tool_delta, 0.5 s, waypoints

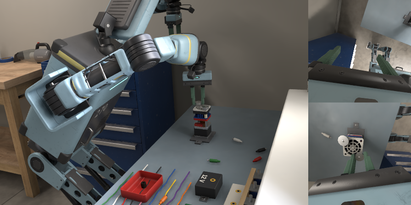R 139 454 1277, 0 100 0, -99 0 14, 25. L 84 257 1657, 0 100 0, -33 0 -94, 110. Base. Camera 599, -3 33 94, 100 9 0

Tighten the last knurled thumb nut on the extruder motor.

R500500500500500411511 B500500500
